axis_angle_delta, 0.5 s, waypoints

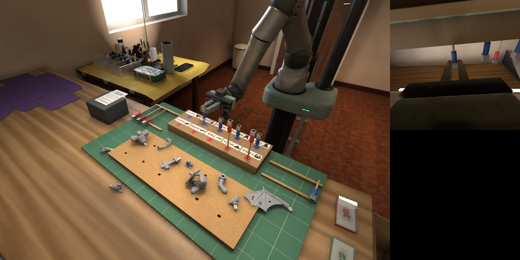R 579 -178 101, 99 -7 9, 7 100 0, 13. Base. Camera 1122 138 491, -66 -44 -61, -56 83 0

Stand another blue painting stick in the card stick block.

position: 0.0 0.0 -1.2; gripper: 0.0
base: 0.0 0.0 0.0
